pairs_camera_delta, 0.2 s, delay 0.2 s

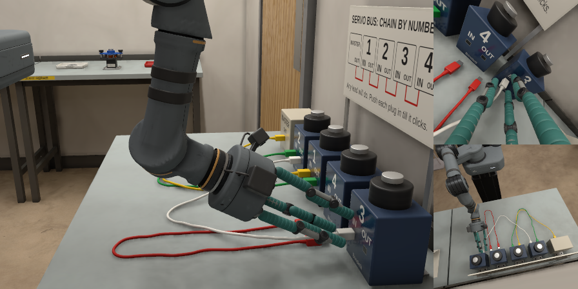R 184 126 694, 89 41 21, 46 -85 -25, 36. Base. Camera 1195, -1 -95 -31

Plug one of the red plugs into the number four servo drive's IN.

position x=-11 y=-12 z=-4 rotation rx=+0.0 ry=+0.0 rz=-0.1 | base forward=+0 left=+0 turn_left=+0.0
